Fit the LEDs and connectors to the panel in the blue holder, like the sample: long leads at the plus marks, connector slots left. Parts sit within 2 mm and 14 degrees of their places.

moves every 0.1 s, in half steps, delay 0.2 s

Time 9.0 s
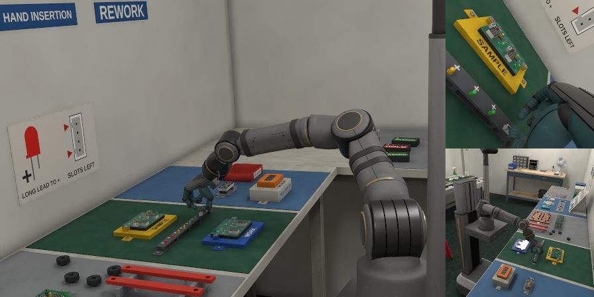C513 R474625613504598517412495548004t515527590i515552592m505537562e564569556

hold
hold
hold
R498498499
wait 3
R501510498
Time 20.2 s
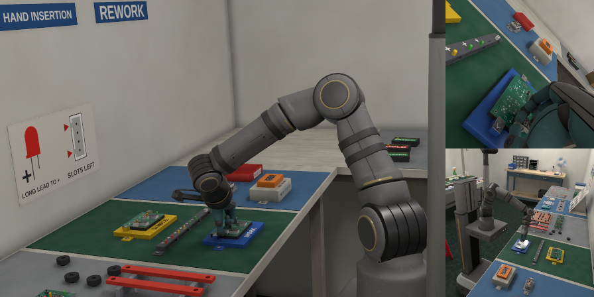C513 R491626572498600506544495590000t515530591i516545591m505537556e551545531

hold
hold
R502502501
hold
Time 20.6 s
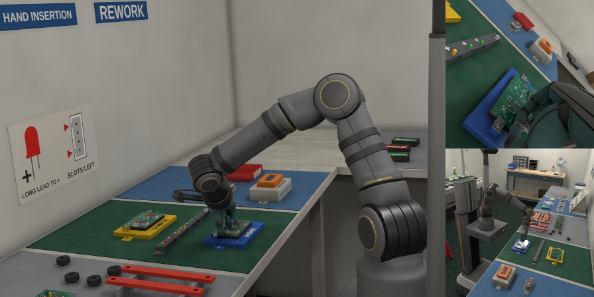C513 R491626572499600506544495590000t515530591i516545591m505537556e551545531

hold
R502498501
R500494500
hold
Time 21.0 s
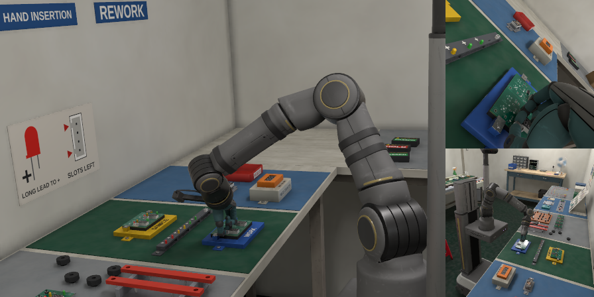C513 R491626572499600506544495590000t515530591i516545591m505537556e551545530

R499496502
hold
hold
hold
hold
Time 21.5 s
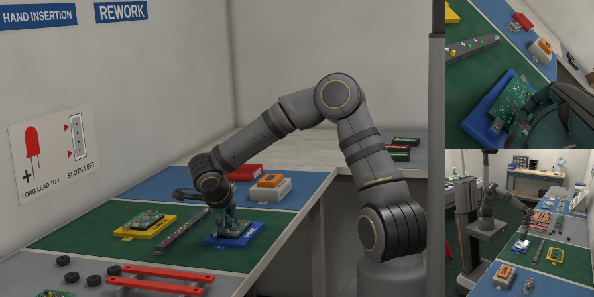C513 R491626572499600506544495590000t515530591i516545591m505537556e551545530

hold
R500502500
R500504500
hold
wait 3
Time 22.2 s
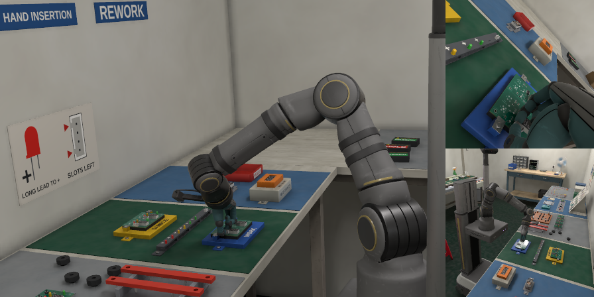C513 R491626572499600506544495590000t515530591i516545591m505537556e551545530

R502502501
hold
hold
hold
hold
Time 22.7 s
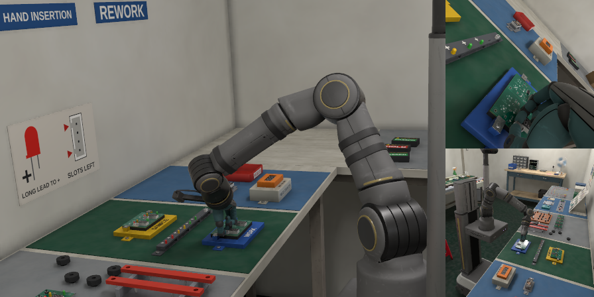C513 R491627572499600506544495590000t515530591i516545591m505537556e551545530

R500502500
hold
hold
hold
Rt500502499i500499500
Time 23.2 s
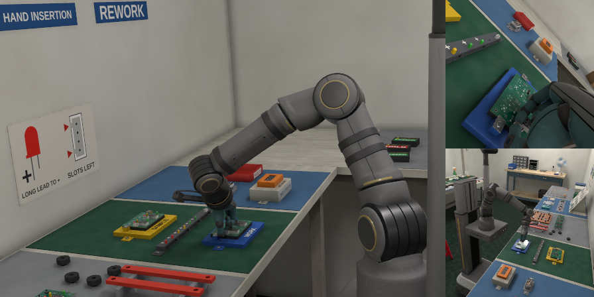C513 R491627572499600506544495590000t515530591i516545591m505537556e551545530

Rt500501500
Rt500499500i500501500
Rt500498500
Rt500497500i500502500
Rt500497500i499503500
